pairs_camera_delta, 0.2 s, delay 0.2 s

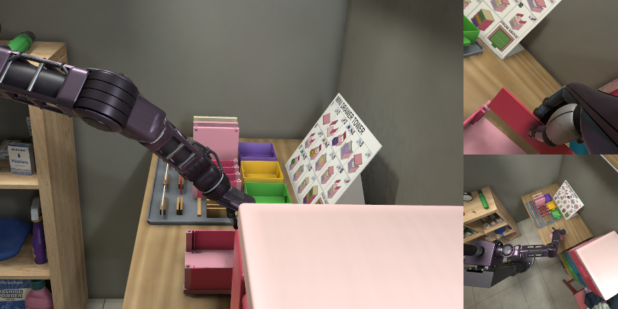R 23 168 1133, 4 92 39, 100 -6 6, 0, tips 13 33 105, 21 45 105, 6 44 105, -8 35 49, -18 35 44. Base. Camera 1525, 5 -91 -42

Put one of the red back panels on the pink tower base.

position x=-1 y=+4 z=+3 rotation rx=+1.1 ry=-1.8 rz=+0.5 thumb thumb_x=+1 thumb_y=+8 thumb_z=-3 index index_x=-2 index_y=-4 index_z=-2 middle middle_x=+0 middle_y=-4 middle_z=-2 ring ring_x=+0 ring_y=-1 ring_z=+0 little little_x=+0 little_y=+0 little_z=+0 | base forward=+0 left=+0 turn_left=+0.0
